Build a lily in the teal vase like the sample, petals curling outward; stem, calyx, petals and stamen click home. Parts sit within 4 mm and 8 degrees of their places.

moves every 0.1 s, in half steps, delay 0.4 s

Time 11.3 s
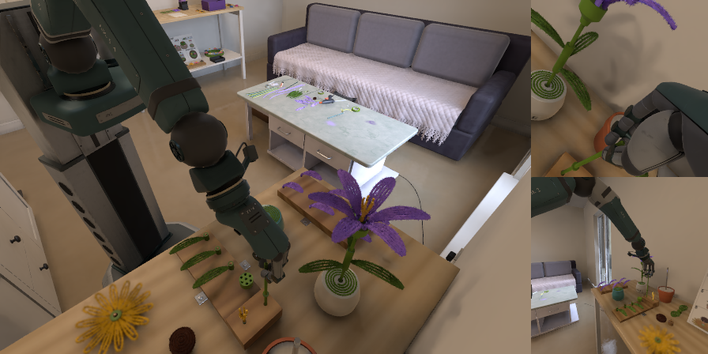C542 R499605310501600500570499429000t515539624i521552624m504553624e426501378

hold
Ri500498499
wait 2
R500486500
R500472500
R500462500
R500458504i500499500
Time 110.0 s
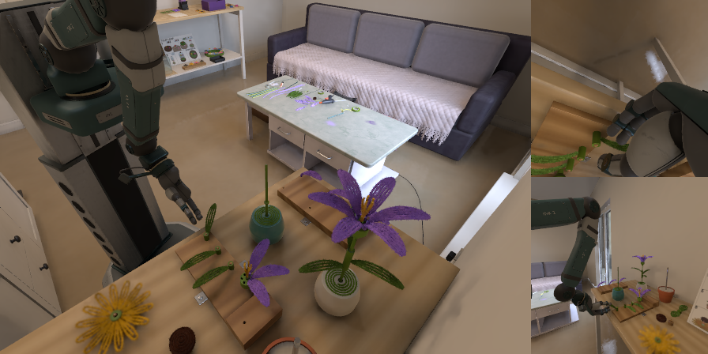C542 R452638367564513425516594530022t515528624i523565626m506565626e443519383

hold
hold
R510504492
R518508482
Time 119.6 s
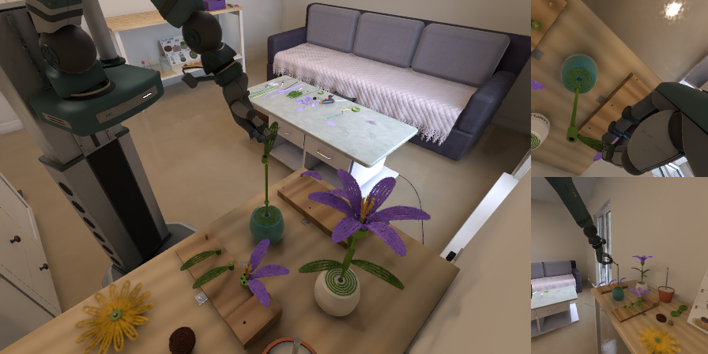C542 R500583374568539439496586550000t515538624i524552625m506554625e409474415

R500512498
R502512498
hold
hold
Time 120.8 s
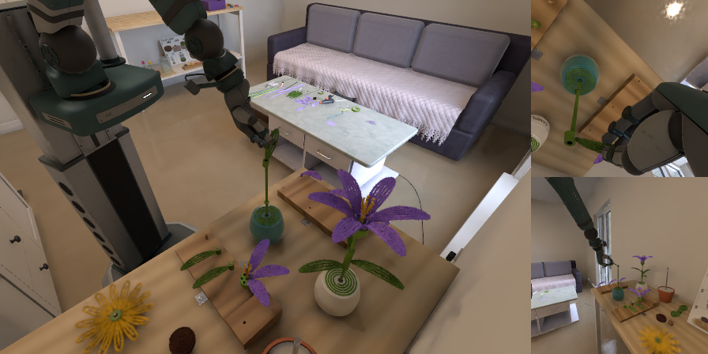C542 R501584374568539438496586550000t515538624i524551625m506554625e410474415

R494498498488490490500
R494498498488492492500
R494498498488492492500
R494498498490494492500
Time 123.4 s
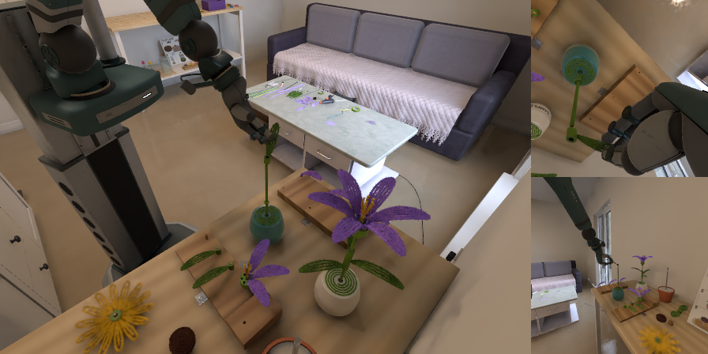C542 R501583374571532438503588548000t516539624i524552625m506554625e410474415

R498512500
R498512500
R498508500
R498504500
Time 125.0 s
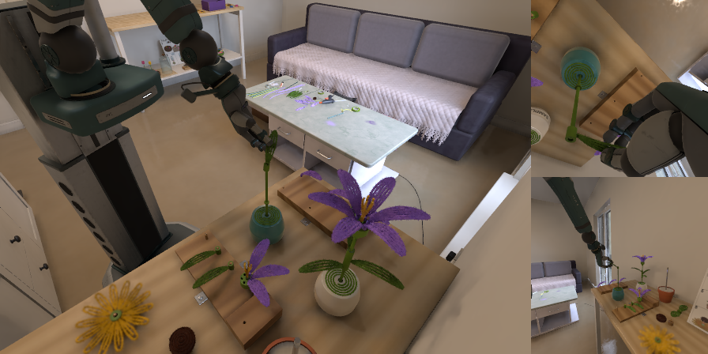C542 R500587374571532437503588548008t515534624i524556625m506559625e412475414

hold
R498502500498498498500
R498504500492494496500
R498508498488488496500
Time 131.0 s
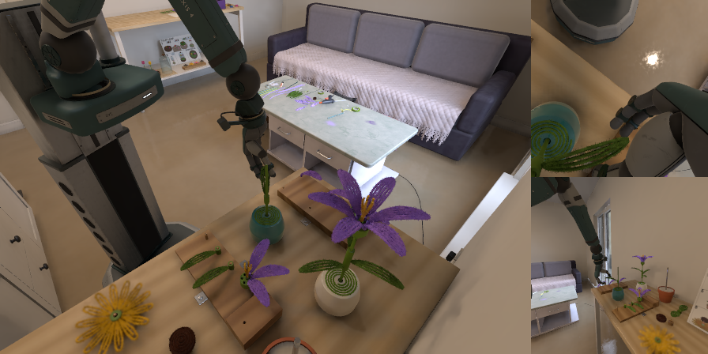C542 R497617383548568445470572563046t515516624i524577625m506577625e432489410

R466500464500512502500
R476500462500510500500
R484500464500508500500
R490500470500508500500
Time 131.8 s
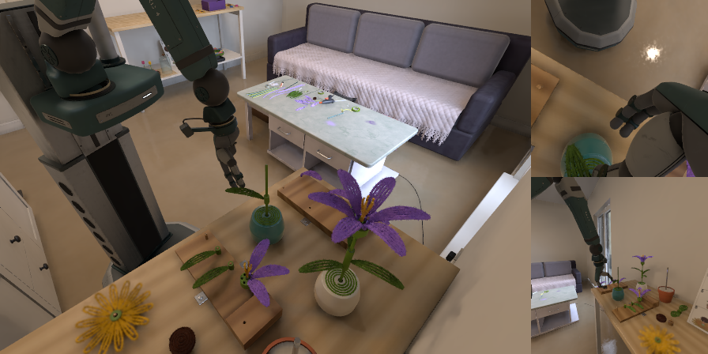C542 R482617372541568440478572566046t515516624i524577625m506577625e427486405

R496484512500498500500
R496474516
R498468512500498500500
R500472506500498500500
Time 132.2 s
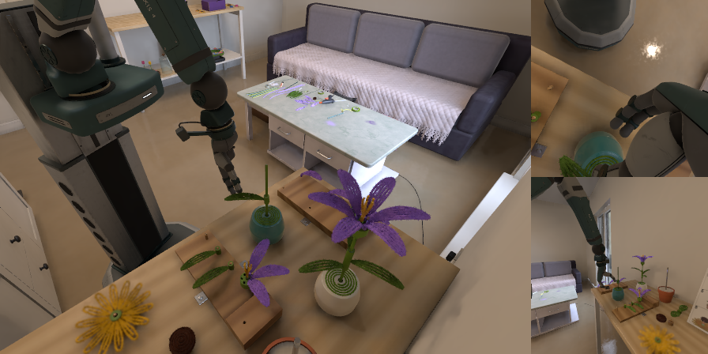C542 R481617369539568438480572567046t515516624i524577625m506577625e426486404

R500486502
R500496500
hold
hold
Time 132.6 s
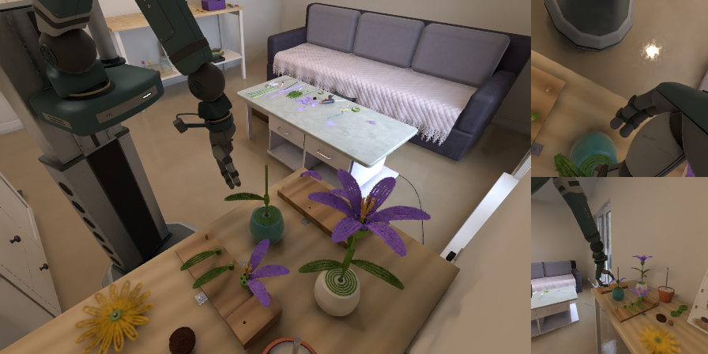C542 R480611371540568439479572566046t515516624i524577625m506577625e422482407

R498498500
Re492506504
Re484512508
R500500500e482518510
Re482516508
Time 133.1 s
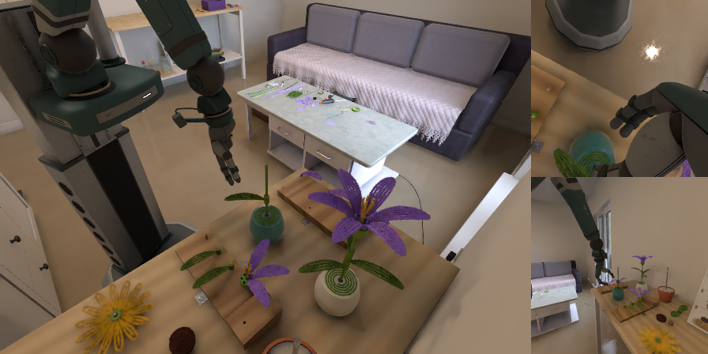C542 R480610372540568439478572566046t515516624i524577625m506577625e422482407

R500500500e486514506
Re492510504
hold
hold
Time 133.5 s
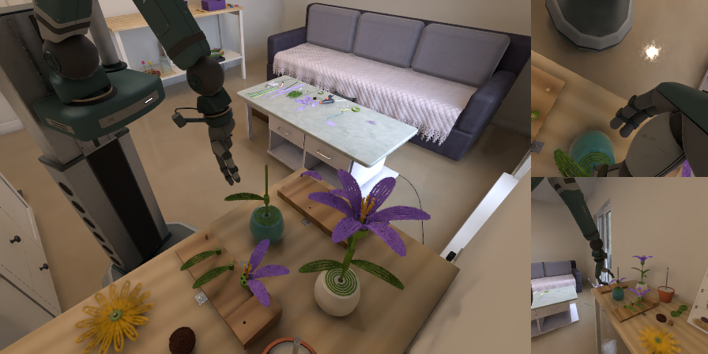C542 R480610372540568439478572566046t515516624i524577625m506577625e418484409

hold
R498498496500510498500t500512500i500488500m500488500
R494492492502522494500t500504500i499498500m500498500
R488486484502538486500t501512499i499495499m500495499
R484480478504552482500t500503500i500495500m500495500
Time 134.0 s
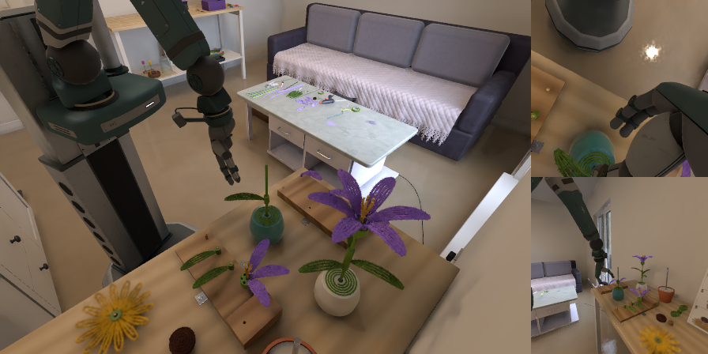C542 R480610372540568439478572566046t515516624i524577625m506577625e417485409

R482476472506562478500i500496500m500496500
R480474470508566476500t499501500i500496500m500496500
R480474470508566474500t500505499m500498499
R480472468510566472500t501515496i499493498m500493497
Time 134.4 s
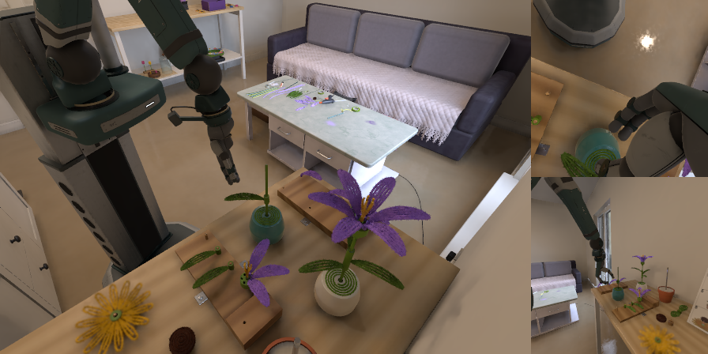C542 R478608369532567433497571570030t516526624i523571625m506571625e414484409

R480474468512566472500t500501500i500499500m500499500
R480476466512564470500t500507498i500495499m500496499
R482482466512564470500t500497501i500501500m500501501
R482490464514564468500t501507498i500497499m500497499
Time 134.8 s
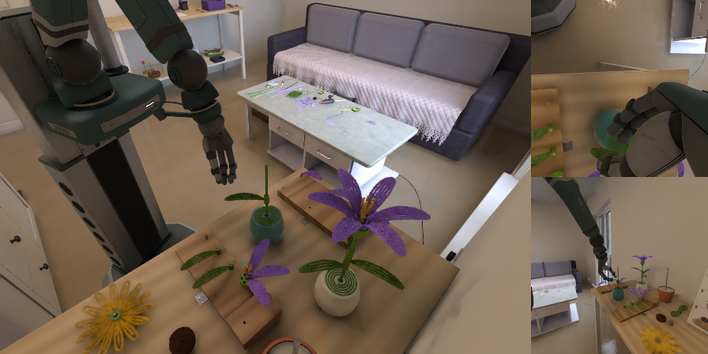C542 R474603363511568427541564565021t515529623i524565625m506566624e408481410

R484504460514562468500t499493502i500504501m500503501
R486516458514562468500
R490528456516560466500
R492538456514556466500t500497501m500501501
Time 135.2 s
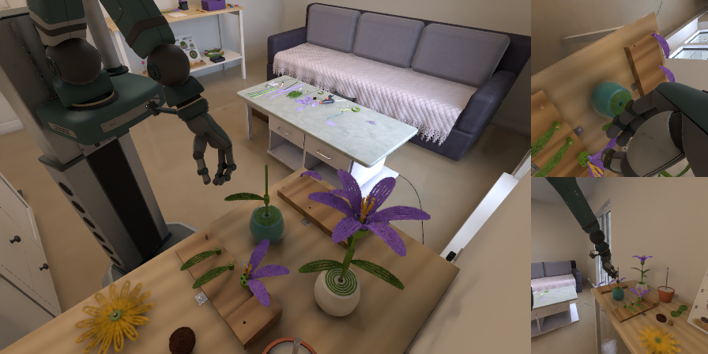C542 R469599356493574433579545542013t516535622i523562624m506563624e403480410

R492544456514552466500
R492548456514550466500
R494550456514548466500
R494550458512546464500
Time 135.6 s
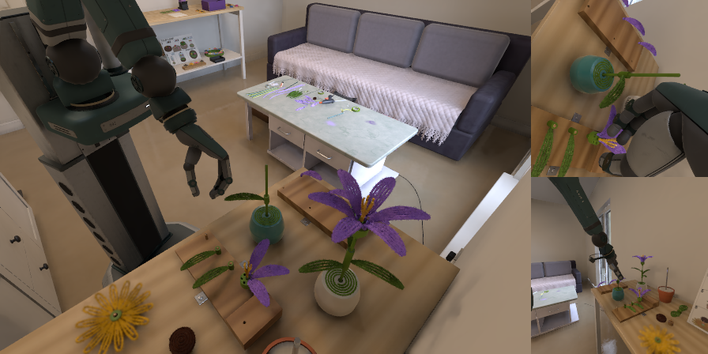C542 R467603348485584447598521506021t515529624i523565625m506565625e406482404

R492552458512546464500
R490552458514544464500
R492552458514544462500
R492552458512542460500
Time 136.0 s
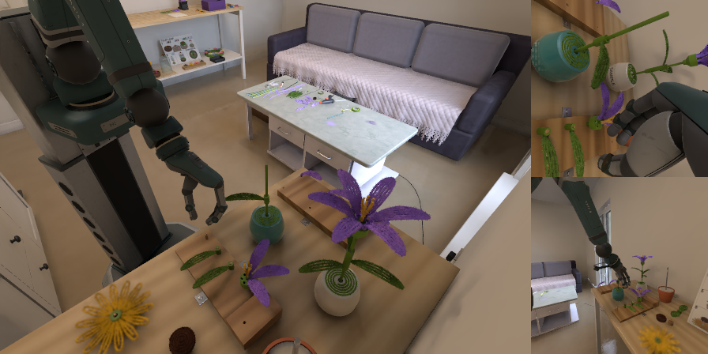C542 R466613340490592461596498472022t515528624i523565625m506565625e412488394

R490556460512540462500
R490556464512534466500
R494552478506522478500
R496544492502508490500
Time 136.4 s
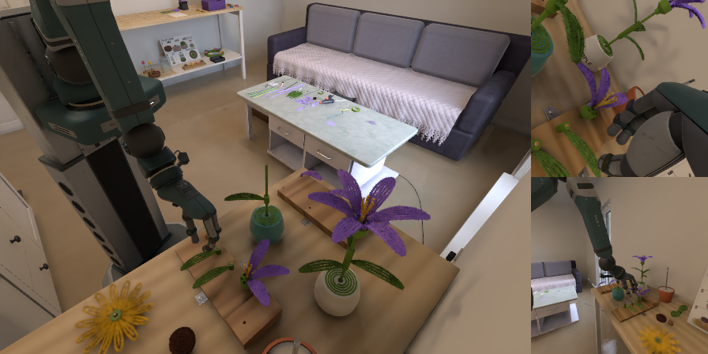C542 R465626331507596473576477439022t515528624i523565625m506565625e417498382

R498526498
R496508502498500500500
R486500514494496502500
R476498530488494502500
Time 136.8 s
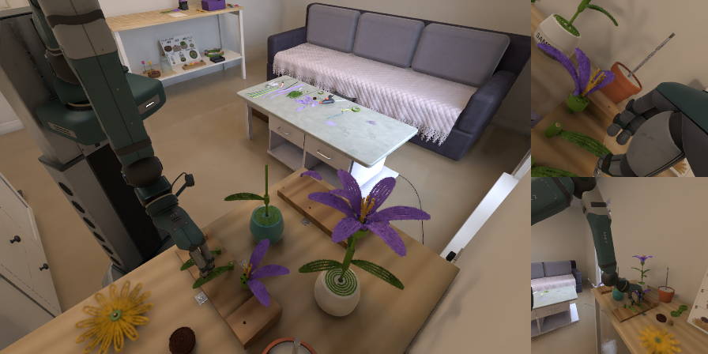C542 R464635326519595477560470426022t515528624i523565625m506565625e421509373

R468498550480488502500
R465498566472482504500
R473500576468478506500
R489502578468474506500
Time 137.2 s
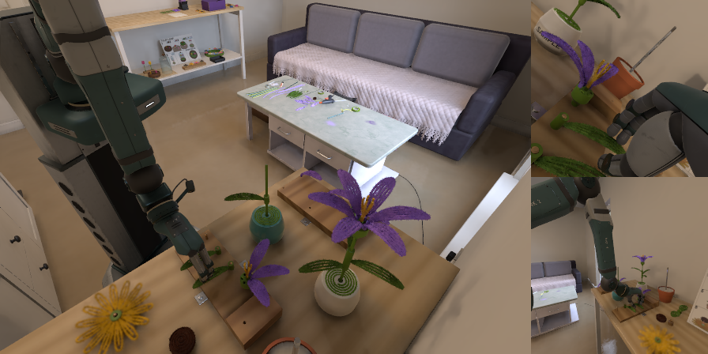C542 R462637328519595474561468428022t515528624i523565625m506565625e422510373

R507502578468472504500
R519502574470472504500
R527502564472474502500
R532502552474476502500
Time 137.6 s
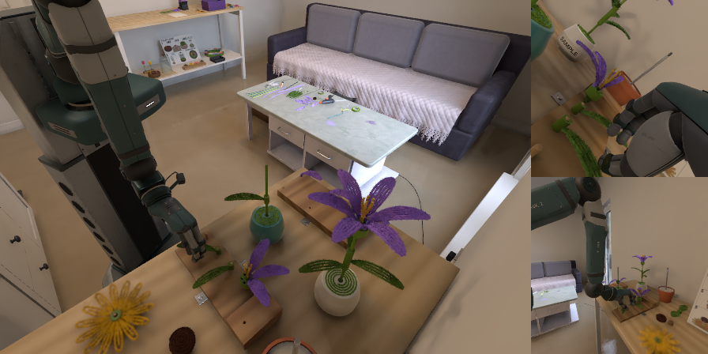C542 R456637342522587456572456446022t515528624i523565625m506565625e427514373

R534504538478480500500
R532502528482484500500
R530502520486486500500
R526502516488490500500
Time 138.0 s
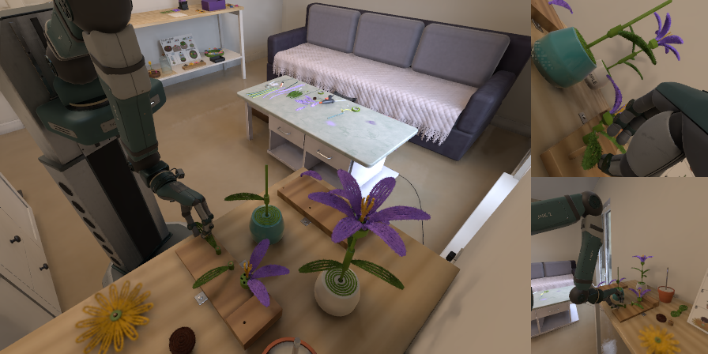C542 R461637354528579445580449468022t515528624i523565625m506565625e436523376

R522502512488492498500
R520500510490492498500
R514500506
R504498504
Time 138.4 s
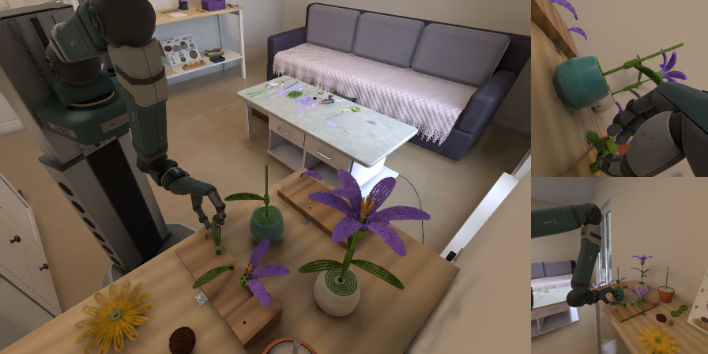C542 R467637359535572439583446484022t515528624i523565625m506565625e441527380

R492492502500500500500
R484482502500502500500
R484474502
R490472502
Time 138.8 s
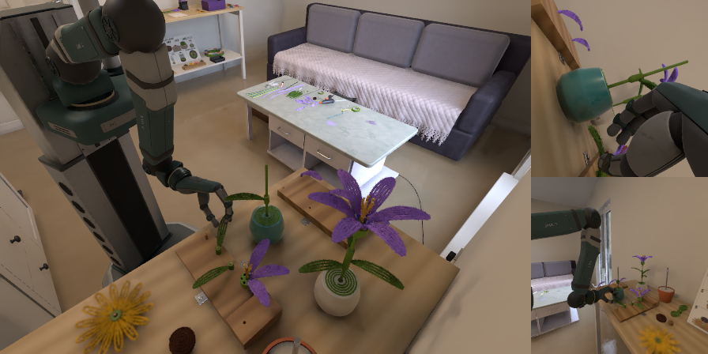C542 R470637361538568437583445490022t515528624i523565625m506565625e443529381

R496482500
hold
hold
R496500502494498508500
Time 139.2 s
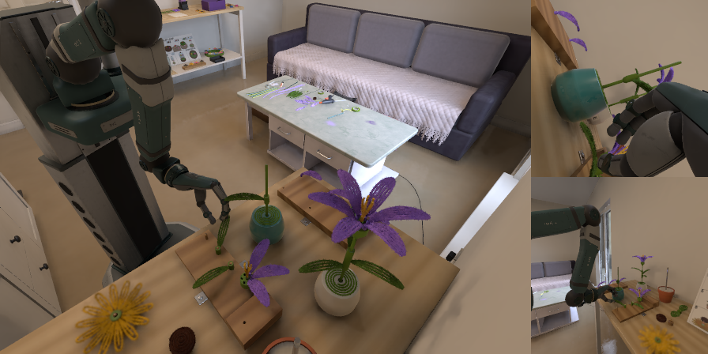C542 R468633361537568436583445489022t515528624i523565625m506565625e441524381

R490502508486494516500
R484504516476488528500
R482508518468482538500
R480508518460478546500
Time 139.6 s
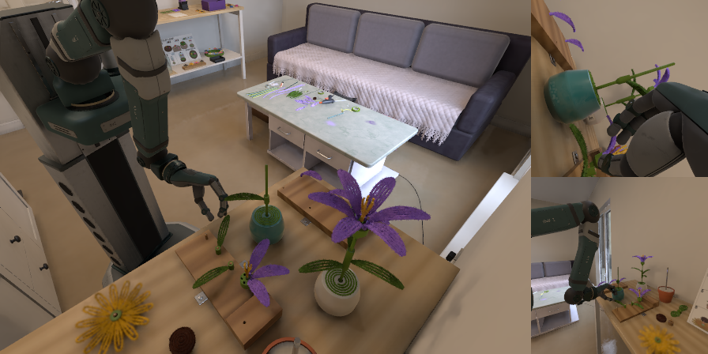C542 R468631361537568436583445490022t515528624i523565625m506565625e441523382

R482510516458476548500
R486510514458474548500
R490510510458472548500
R492510506456470548500
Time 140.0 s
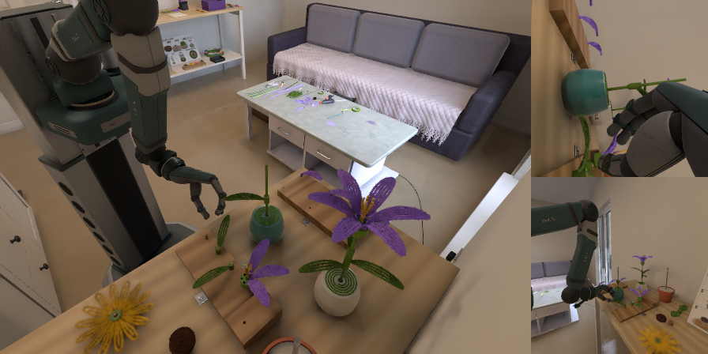C542 R464632364529562427593464507022t515528624i523565625m506565625e441522384

R494510504458470548500
R494510502458468548500
R496510500458466546500
R496512500458466546500
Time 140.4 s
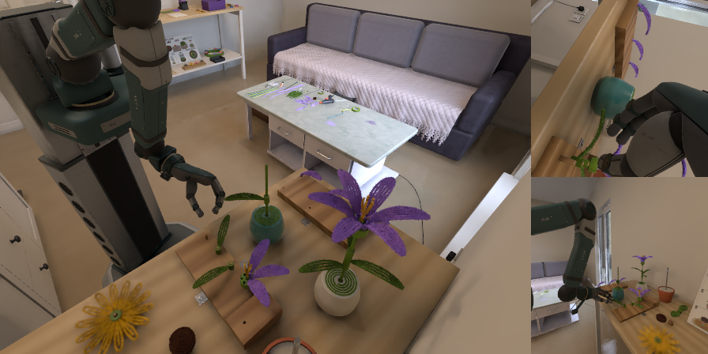C542 R461634366526546415595503531022t515528624i523565625m506565625e442520386

R494510500460464546500
R494510498460464546500
R496508496460462544500
R502508490462462544500
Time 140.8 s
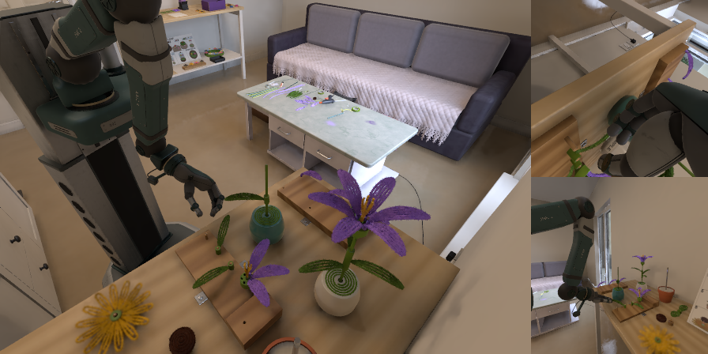C542 R460635366534528410578545544022t515528624i523565625m506565625e442519388

R508508486464462544500
R514508482466462542500
R516506478468464538500
R516504480476472530500
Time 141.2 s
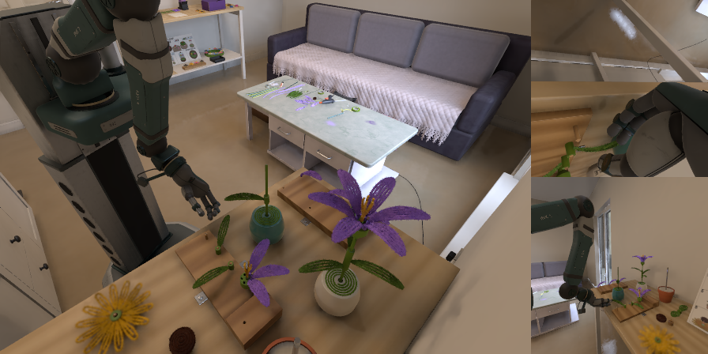C542 R460637366551515415546578542022t515528624i523565625m506565625e441517388

R510502486486480520500
R506500494494490510500
hold
R500500500500500500500
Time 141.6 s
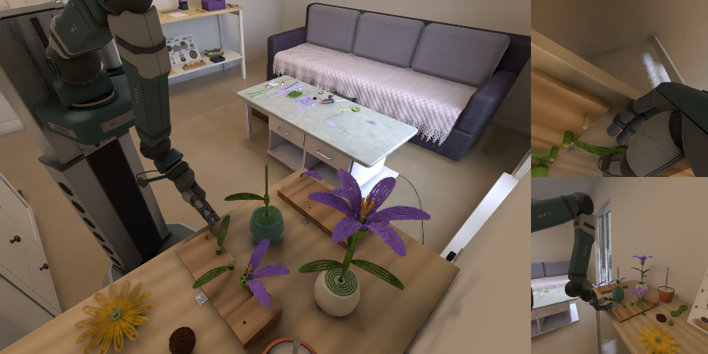C542 R464638363568513428512595529022t515528624i523565625m506565625e439515387

hold
hold
R504502494
R512504488
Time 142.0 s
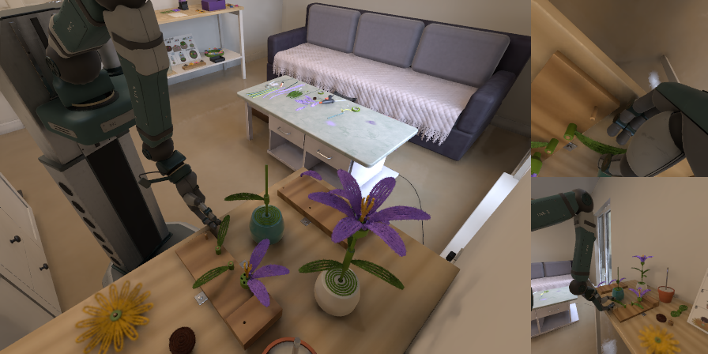C542 R465638362572515432504597525022t515528624i523565625m506565625e438514387

R516506484
R518508482498500498500
R518506482
R516506486
R508504492
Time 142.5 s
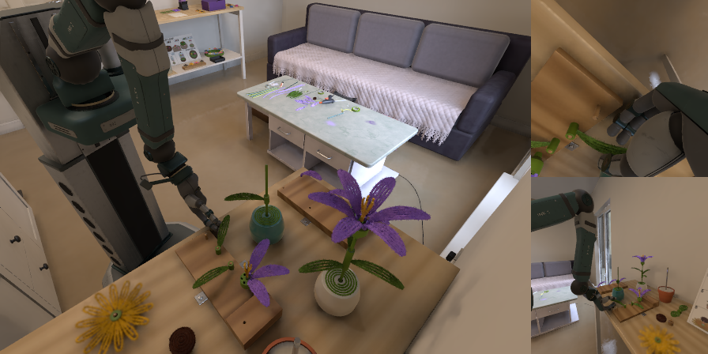C542 R467639360571515431504597525022t515528624i523565625m506565625e438515386

hold
hold
R500500498500500500500t500505500i500496500m500495500
hold
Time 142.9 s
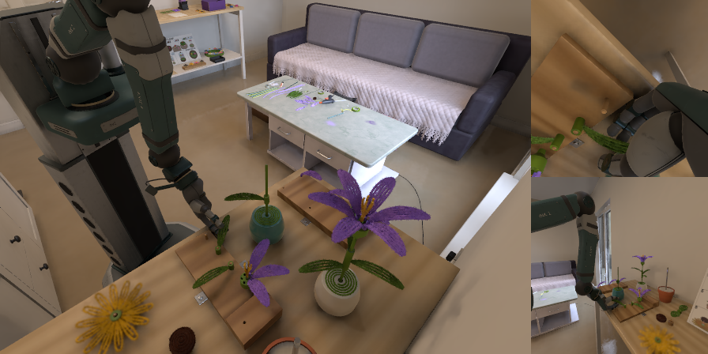C542 R470640357571513431505597524022t515528624i523565625m506565625e439516385

Rt500505500i500496500m500495500
Rt500504500i500496500m500495500
Rt500504500i500496500m500495500
Rt500504500i500496500m500495500
Rt500504500i500496500m500499500
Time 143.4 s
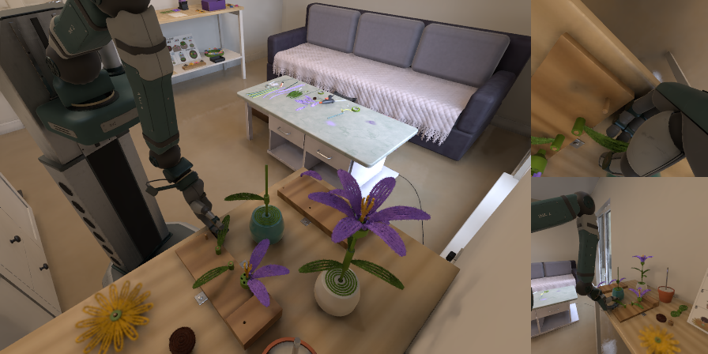C542 R470640357571514431505597524014t515532624i523562625m506561625e439516385

Rt500504500i500495500m500500499
Ri501500500
Rt500503499i500498499m500496499
Rt501508497i499496498m500494498
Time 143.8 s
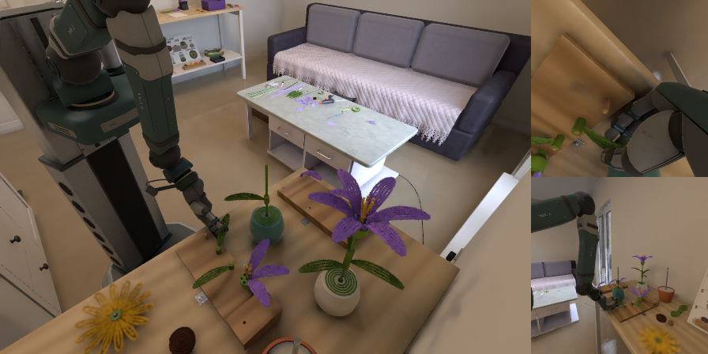C542 R470640357571514431505597524005t515537624i523558625m506556626e439516385

Rt501511496i498494498m499492498
Rm499494497
Ri499494498m499493497
Rm500494497
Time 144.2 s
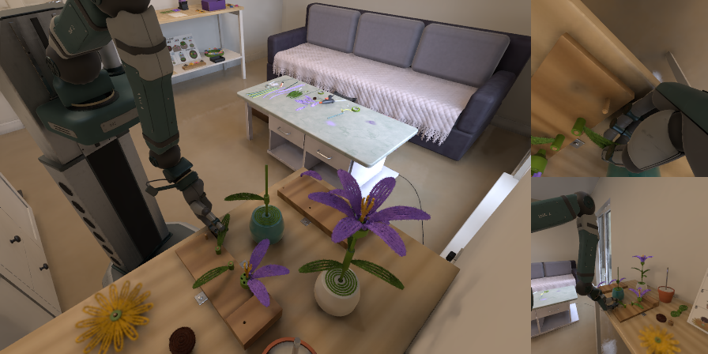C542 R470640357571514431505597524002t515539624i524556625m507556625e439516385

Rt501511496
hold
R500498500
R500488500
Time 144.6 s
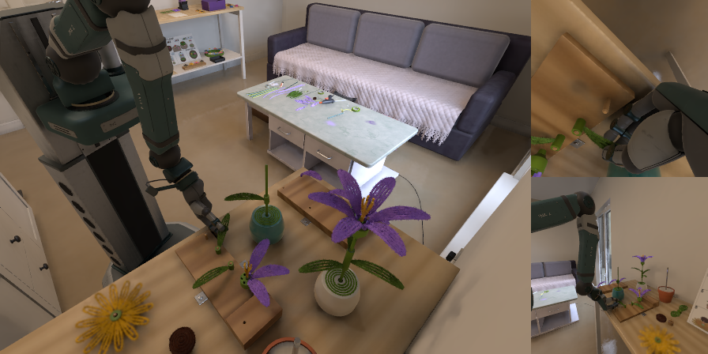C542 R470640357571514431505597524001t515539624i524556625m506555625e439516385

R500476500
R496468496500502500500
R492464488500504500500
R482452468500510500500
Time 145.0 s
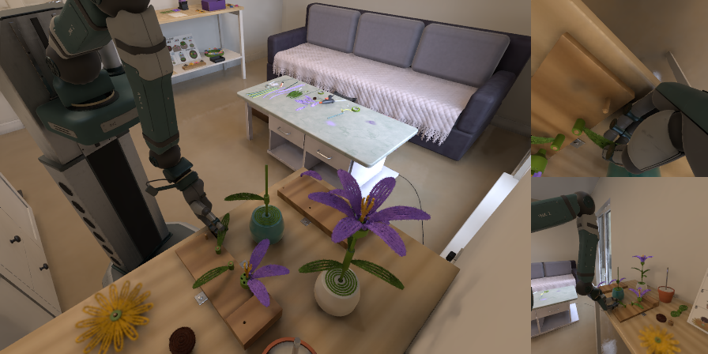C542 R470639357571514431505597524001t515540624i524556625m507555625e438515386

R474432454500514500500
R478400462
R488374478500506500500
R494360490
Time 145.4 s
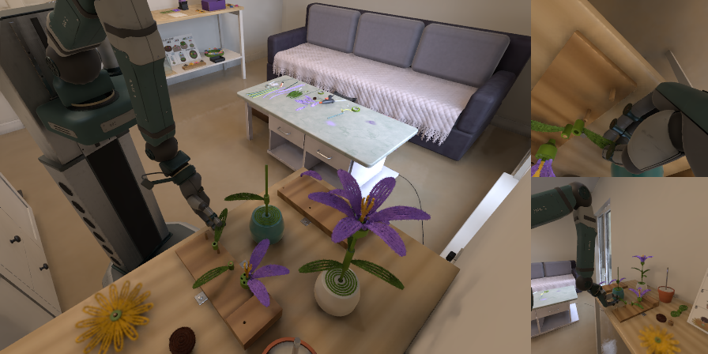C542 R469632354569514429505597524000t516540624i524556625m507554625e433507387

R500358498
R510360506500498498500
R524368518502494498500
R550394542504488498500
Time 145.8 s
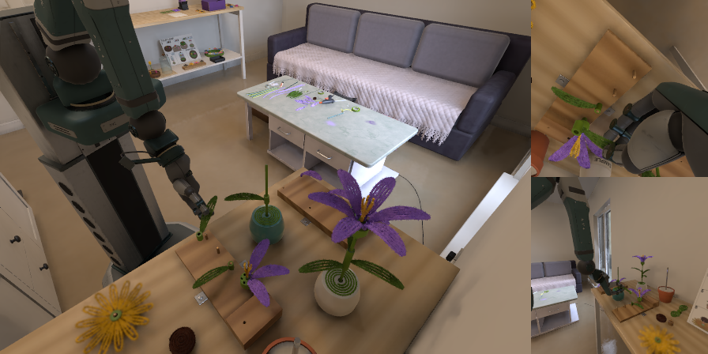C542 R465608348565514425506597524000t516540624i524555625m507554625e413487398

R573426563508484498500
R591462577510480498500
R599486583510480498500
R597502579508482498500
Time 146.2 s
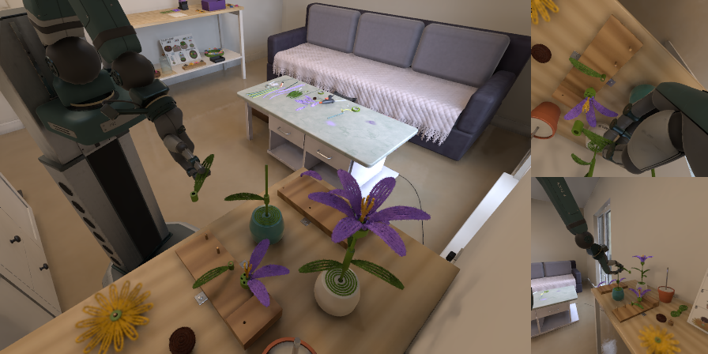C542 R472579355569515430506596526000t516540624i524555625m507554625e391476417

R587510567508484498500
R566522541
R542528514i499494498m499496499
R520522500
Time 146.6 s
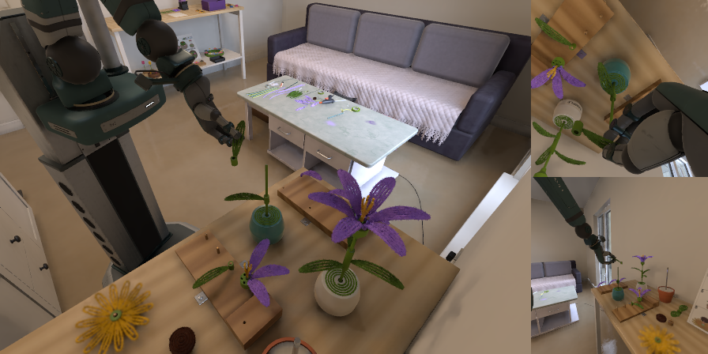C542 R489576368577518439504594533000t516540624i524555625m507554625e394476420

hold
hold
hold
R504504502502500504500
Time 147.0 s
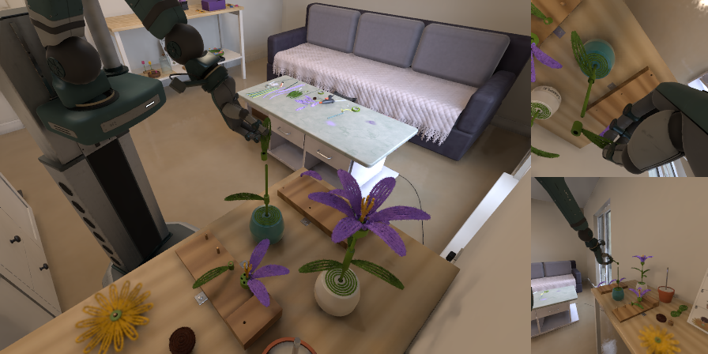C542 R499581373579519442502594535000t515540624i524555625m506555626e402478418

R506506504506500508500
R506506504506502510500
R506506504506502508500
hold
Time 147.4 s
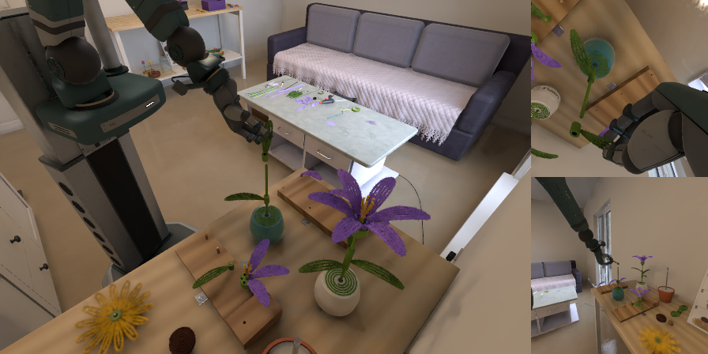C542 R499581373579520443502594535000t515540624i524555625m506555626e402478417

R502502500502500502500
R500500500
hold
R500500500
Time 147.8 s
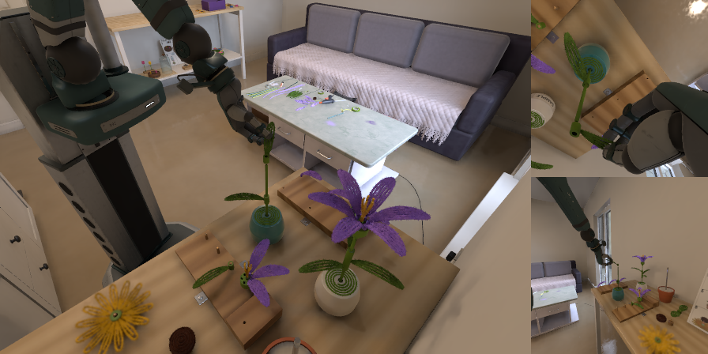C542 R500582374577527443497592539000t515540624i524555625m506555626e404479417

R500506498
R500510498
R500514498m500495498
R500514498500500500500
R498514498
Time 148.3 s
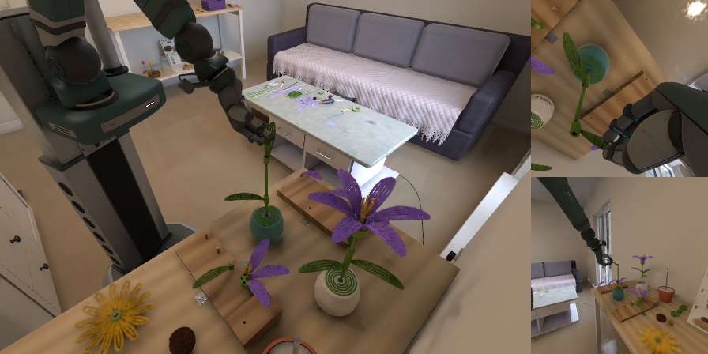C542 R500583374577527443497592539000t515540624i524555625m506555626e404479417

R498512500
R498508500
hold
hold
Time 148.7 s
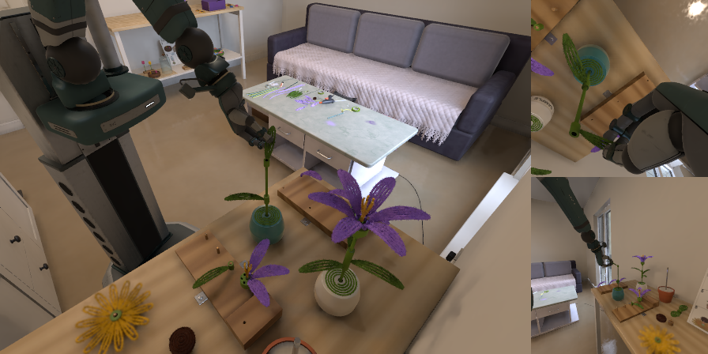C542 R500585373577527443497592539000t515540624i524555625m507555626e406480416

hold
Rt501505499i499497499m500497499
Rt499500500i500499500m500499500
Rt500498500i500502500m500502500
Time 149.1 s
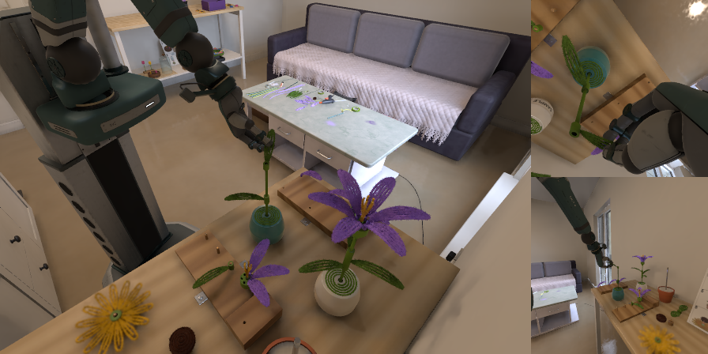C542 R500587373577527443497592539000t515540624i524555625m507554626e407480416

Rt500496500i500504500m500505500
Ri500504500
Rm500504500
Rt500498500
Ri500501500m500501499
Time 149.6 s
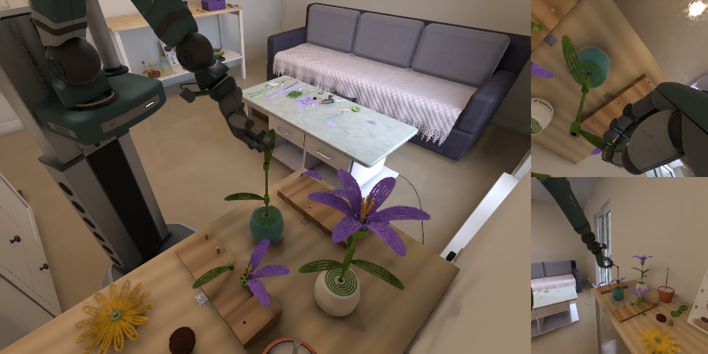C542 R500587373577527443497592539004t515537624i524557625m507557626e407480416

hold
Rt500499500
R500502500
R500504500496496496500
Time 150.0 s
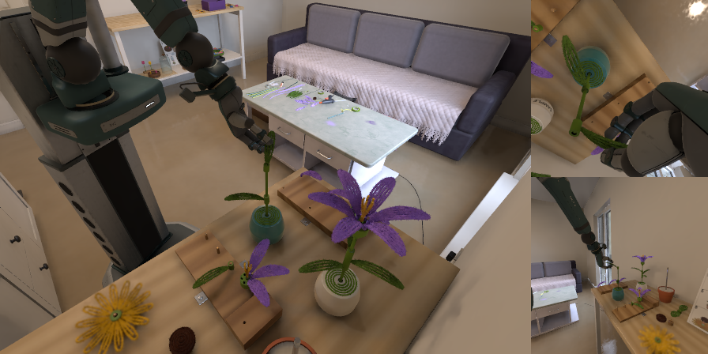C542 R500587373577527443497592539010t515534624i524559625m507560626e407480416

R500510500490492494500
R498514500486490490500
R498516500486490488500
R500516500484490488500
